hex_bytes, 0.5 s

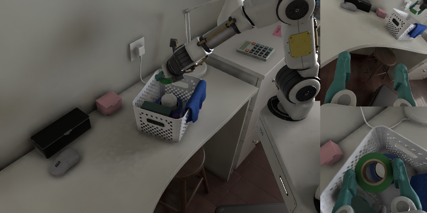R 23 632 855, -28 77 58, 90 1 43, 58. L 84 682 246, -45 27 85, 84 -17 51, 72. Camera 1572, 0 68 73, 100 0 0

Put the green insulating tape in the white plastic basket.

75B8A7937800800800536800800800800800800000
